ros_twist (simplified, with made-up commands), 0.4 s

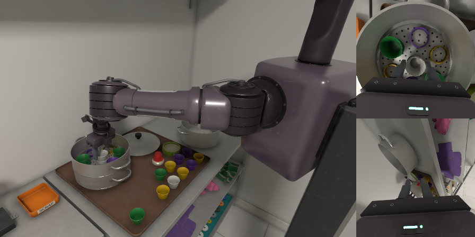R 359 -280 151, 62 58 -53, -71 12 -70, 28. L 593 417 107, 15 7 -99, 43 -90 0, 52. Base. Camera -195 572 676, 73 -51 -45, -55 -83 6

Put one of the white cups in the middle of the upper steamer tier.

right_twist: {linear: {x: 0.000, y: 0.000, z: 0.000}, angular: {x: 0.00, y: 0.00, z: 0.00}}
right_gripper: {position: 0.028}
left_twist: {linear: {x: 0.001, y: 0.001, z: -0.002}, angular: {x: 0.00, y: 0.00, z: 0.00}}
left_gripper: {position: 0.066}
cmd_vel: {linear: {x: 0.000, y: 0.000}, angular: {z: 0.000}}
